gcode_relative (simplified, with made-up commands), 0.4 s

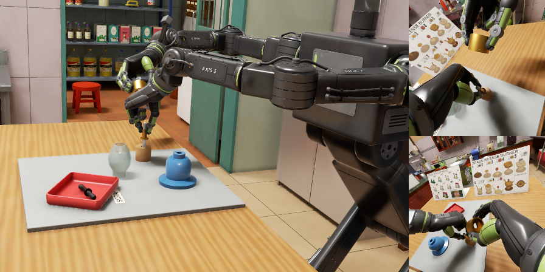R 470 -341 191, 21 76 -61, 96 -27 0, 34, tips 15 22 124, 24 70 125, 6 72 125, -10 43 56, -22 42 51. L 489 -267 96, -13 -11 -99, -67 74 0, 0, tips 14 -36 124, 18 -56 126, 6 -44 64, -10 -42 57, -22 -42 52. Base. Camera 1033 852 459, -52 -80 -29, -85 53 7

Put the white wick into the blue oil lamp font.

T1 G91 G1 X0.0 Y0.0 Z0.0 A0.0 B0.0 C0.0 S19.4
T2 G91 G1 X-1.0 Y17.7 Z41.5 A0.1 B0.1 C-9.1 S0.2
T2 M100 (thumb) 1.6 -0.6 0.1
T2 M100 (middle) 0.0 -1.0 -1.6
T2 M100 (ring) -0.9 -1.1 -1.2
